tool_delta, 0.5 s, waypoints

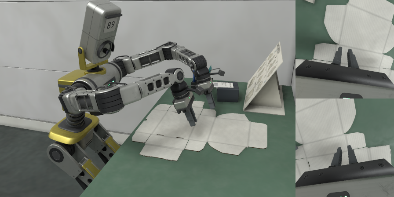R 162 571 1102, 36 93 -3, -34 10 -94, 19. L 280 590 1295, 30 93 -23, -34 -12 -93, 18. Base. Camera 661, -1 39 92, 100 4 0

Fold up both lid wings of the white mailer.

R544475571504504502481 L509503535498501499482 B500500500
